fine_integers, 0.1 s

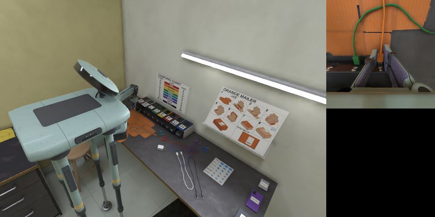R 713 469 793, -2 -1 -100, 0 100 -1, 15. Base. Camera -204 -777 1808, 63 56 -55, 70 -71 8
71333,46889,79320,-77,-31222,105,1507,0,0,0

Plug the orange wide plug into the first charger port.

72021,46775,79352,-36,-31421,59,0,-18,-5,3
